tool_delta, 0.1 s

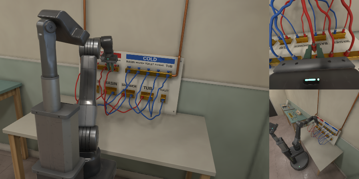R -151 381 1460, 9 94 34, -97 0 25, 16. Base. Camera 1531, 2 34 94, 100 -6 0

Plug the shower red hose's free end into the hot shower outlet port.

R481504518499499498484 B500500500
